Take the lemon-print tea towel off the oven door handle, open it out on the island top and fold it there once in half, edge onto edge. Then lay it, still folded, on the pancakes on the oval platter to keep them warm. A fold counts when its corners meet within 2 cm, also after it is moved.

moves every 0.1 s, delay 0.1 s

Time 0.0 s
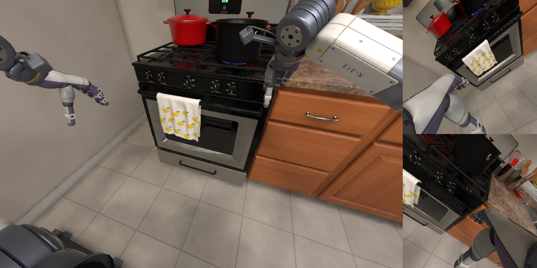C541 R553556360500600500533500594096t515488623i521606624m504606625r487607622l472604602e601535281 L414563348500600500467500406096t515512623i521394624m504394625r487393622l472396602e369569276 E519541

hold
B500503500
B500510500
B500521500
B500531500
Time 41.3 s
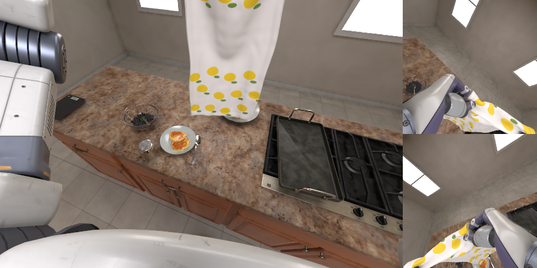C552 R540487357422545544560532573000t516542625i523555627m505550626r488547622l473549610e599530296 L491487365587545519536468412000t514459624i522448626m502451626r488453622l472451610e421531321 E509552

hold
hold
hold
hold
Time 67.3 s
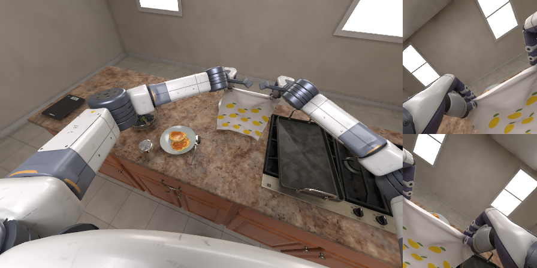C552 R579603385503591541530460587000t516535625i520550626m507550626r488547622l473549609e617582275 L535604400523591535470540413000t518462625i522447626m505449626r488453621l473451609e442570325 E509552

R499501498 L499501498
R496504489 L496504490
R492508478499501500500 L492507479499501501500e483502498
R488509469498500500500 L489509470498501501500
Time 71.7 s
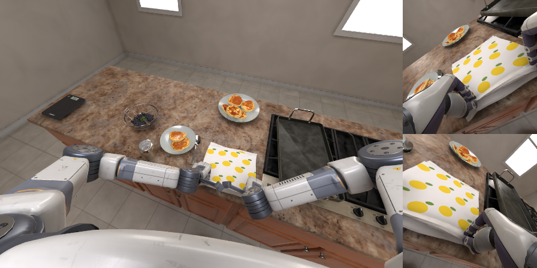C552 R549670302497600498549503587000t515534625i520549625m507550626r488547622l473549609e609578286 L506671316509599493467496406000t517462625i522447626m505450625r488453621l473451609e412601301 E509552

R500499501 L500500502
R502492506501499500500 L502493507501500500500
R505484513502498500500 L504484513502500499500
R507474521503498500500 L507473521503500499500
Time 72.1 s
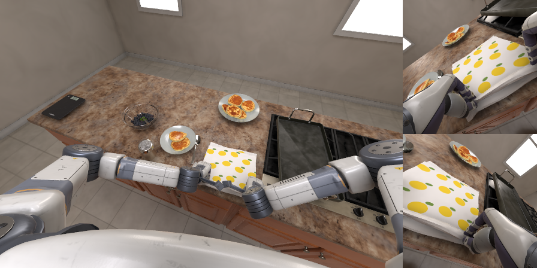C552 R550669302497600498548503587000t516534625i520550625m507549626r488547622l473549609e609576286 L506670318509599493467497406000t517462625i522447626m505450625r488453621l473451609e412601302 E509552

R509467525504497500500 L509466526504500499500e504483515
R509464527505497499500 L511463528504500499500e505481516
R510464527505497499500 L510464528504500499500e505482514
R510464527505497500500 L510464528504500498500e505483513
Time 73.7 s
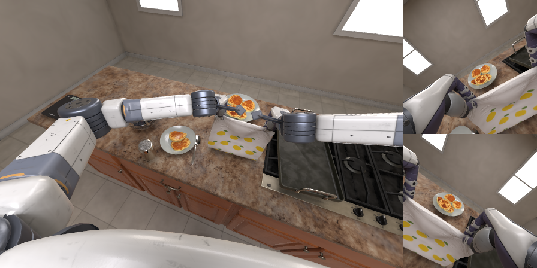C552 R566612348498597524532479592000t516535625i520550625m507550626r488547622l473549609e625537274 L523612364517597517468521408000t517462625i522447626m505450626r488453621l473451609e423574321 E509552

R503495511503500499500 L504495511503500499500e504497502
R502498505 L502498506e503499501
R501499501501500500500 Le501500500
hold
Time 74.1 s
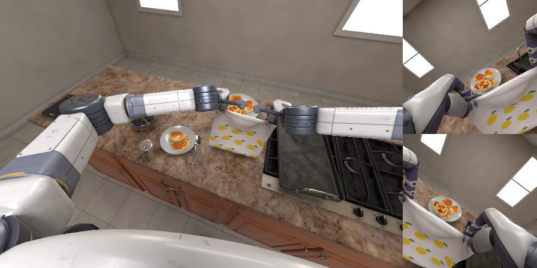C552 R567610353499596527532475591000t516535625i520550625m507550626r488547622l473549609e624537274 L524610369519596521468526409000t517462625i522447626m505450626r488453621l473451609e425572321 E509552

hold
hold
hold
hold
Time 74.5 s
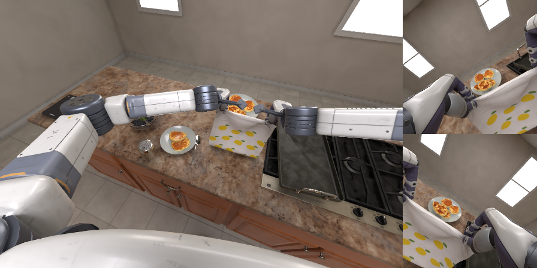C552 R568610353499596528532474591000t516535625i520550625m507550626r488547622l473549609e625537274 L525610369519596521468526409000t517462625i522447626m505450626r488453621l473451609e425572322 E509552

hold
hold
hold
hold
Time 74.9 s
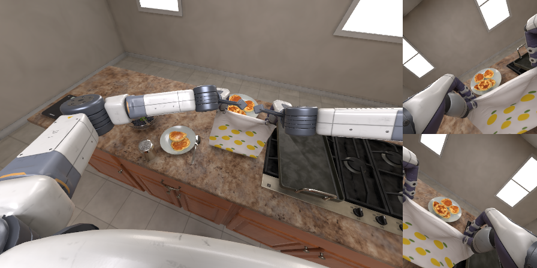C552 R568610353499596528532474591000t516535625i520550625m507550626r488547622l473549609e625537274 L525610369519596521468526409000t517462625i522447626m505450626r488453621l473451609e425572321 E509552

hold
hold
hold
hold
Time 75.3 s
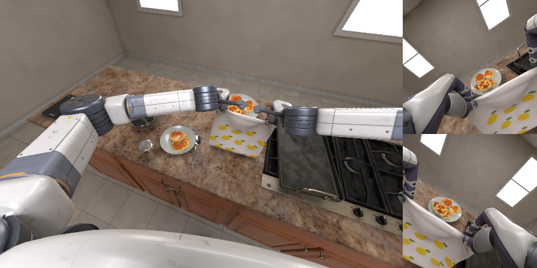C552 R568610353499596528532474591000t516535625i520550625m507550626r488547622l473549609e625537274 L525610369519596521468526409000t517462625i522447626m505450626r488453621l473451609e425572321 E509552

hold
hold
hold
hold
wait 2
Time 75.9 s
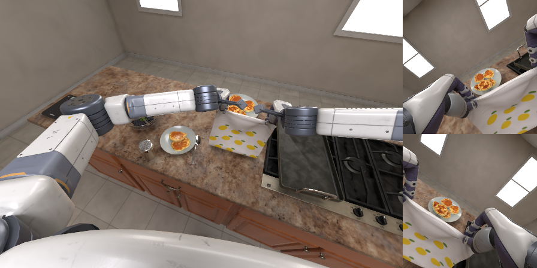C552 R568610353499596528532474591000t516535625i520550625m507550626r488547622l473549609e625537274 L525610369519596521468526409000t517462625i522447626m505450626r488453621l473451609e425572321 E509552

hold
hold
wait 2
R500504500 L499504499
R499509498 L499509498
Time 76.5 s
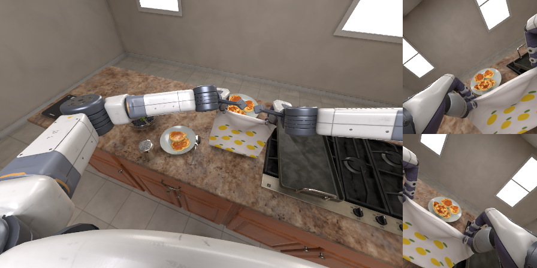C552 R568610353499596528532474591000t516535625i520550625m507550626r488547622l473549609e624537274 L525610369519596521468526409000t517462625i522447626m505450626r488453621l473451609e425572321 E509552

R498517495499500500500 L498517495499500501500
R497524491498500500500e498508505 L496524491498500501500
R495529483497501500500 L493529483497500501500
R491531475496503501500 L491531475496500501500
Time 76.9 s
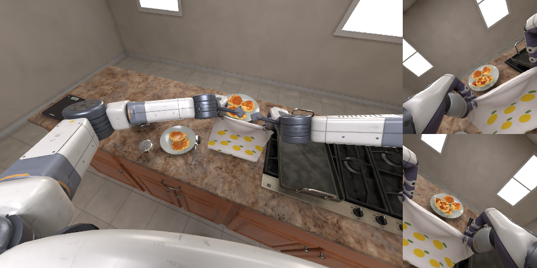C552 R567618350499597526532476592000t516535625i520550625m507550626r488547622l473549609e624540276 L523618366518597519468524408000t517462625i522447626m505450626r488453621l473451609e424576320 E509552

R490531471495504501500 L489531470495500502500
R489530470495503500500 L489530469495500502500e491513492
R490530470495503500500 L490530469496500502500e491512492
R490531470495504500500 L489531470496500502500e491513491
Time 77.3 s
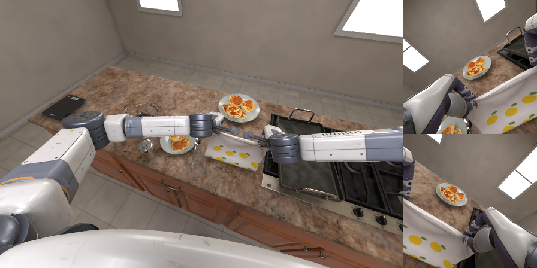C552 R563630339499598520536482591000t516535625i520550625m507550626r488547622l473549609e622547279 L520630355516598513467518407000t517462625i522447626m505450626r488453621l473451609e420582317 E509552

R490531471495504500500 L489531470495500501500
R489531471495503500500 L489531470495500501500
R489530470495503501500 L489530469495500502500
R490531470494504501500e489522508 L490531469495500502500
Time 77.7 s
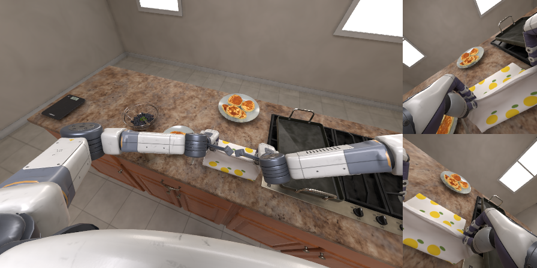C552 R558644325499599512541489590000t516535625i520550625m507550626r488547622l473549609e619556282 L514644340513599506467510406000t517462625i522447626m505450626r488453621l473451609e416589312 E509552

R490531470494504500500e486523509 L490531469495500502500
R490530471495503500500e487524507 L489530470495500502500
R489530470495503500500 L489530470495500502500
R490529470495504500500 L489529470496500501500e494512488
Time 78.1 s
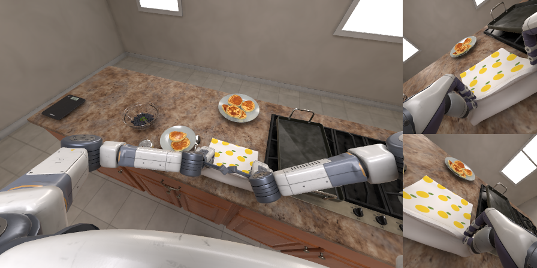C552 R553657312499600504546497589000t516535625i520550625m507550626r488547622l473549609e614566286 L509657327510599499467503406000t517462625i522447626m505450625r488453621l473451609e414595307 E509552

R490526469496502501500 L489526469496500501500e494511488
R490522470497501502500e487517504 L490521470497500501500e494510488
R492515476497500501500e486508509 L492515476497500501500e495508490
R494510483e487503509 L494510483e496505493
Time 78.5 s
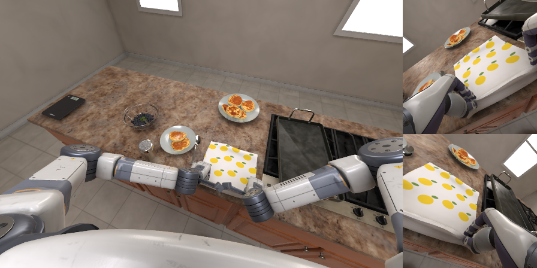C552 R549667300497600500549502587000t516535625i520550625m507550626r488547622l473549609e608576287 L505667315509599495467498406000t517462625i522447626m505450625r488453621l473451609e411601301 E509552

R497505492e494501505 L497505492
Re498500502
R501500500
hold
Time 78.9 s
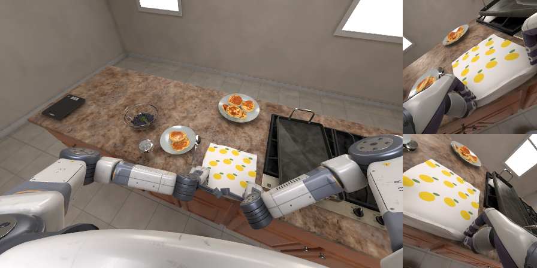C552 R548670296497600498549503587000t516535625i520550625m507550626r488547622l473549609e605577289 L504670311509599493467496406000t517462625i522447626m505450625r488453621l473451609e410602299 E509552

hold
hold
Rt503531486i499485493m498491495r499503500l499503500 Lt501471486i497518492m499506496r500497501l499498501
Rt501512495i501502500m497505499r499511501l497513502 Lt499492496i499500499m499492500r499488502l497489502
Rt499488500i501523502m499521500r498529502l498526501 Lt497516500i499482500m499476501r498470502l498476502
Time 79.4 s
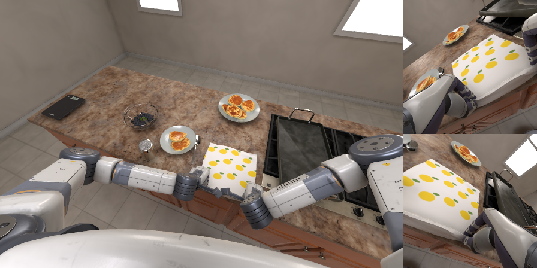C552 R548670296497600498549503587000t516535625i521550626m507550626r487549622l472551609e605577289 L504669311509599493467496406000t518462625i524448626m504449625r488451622l472450609e410602299 E509552

Rt499478501i500530501m498527500r499528500l500527500 Lt497525500i498475499m500473501r499472500l500475500
Rt499475500i499524498m499522499r501519499 Lt498526500i498476498m500480499r501481499
Rt500487500i499511498m499512499r502508498l502508498 Lt500513500i499487499r502493498l502491499
Rt500497500i500502499l501503499 Lt500503500i500496500r501498499l501494499
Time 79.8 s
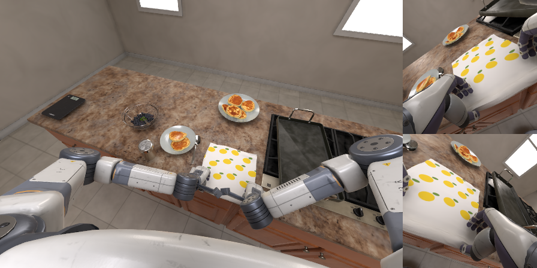C552 R548670296497600498549503587044t515517625i521577627m504575626r486577622l471578610e605577289 L504669311509599493467496406044t515483624i521424626m504423626r486422623l471424610e410602299 E509552

Rm500501500 Ll501496499
Rt500501500l500501500
hold
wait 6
R499500498499500501500 L499500498
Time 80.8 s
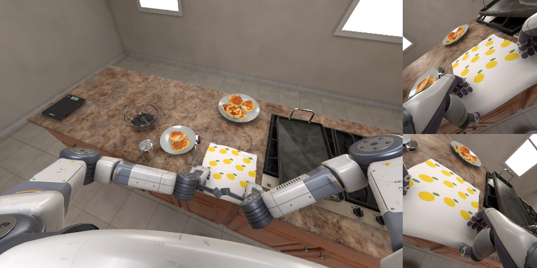C552 R548670296497600498549503587050t515514625i521579626m504579625r488580622l472582609e605577289 L504669311509599493467496406051t515486624i521420626m504420625r487420622l472418609e410602299 E509552

R498499495 L498500496498500501500
R497498493498500502500 L497498493497500501500
R496496490496500503500 L497496490496500502500
R497488492 L497489491
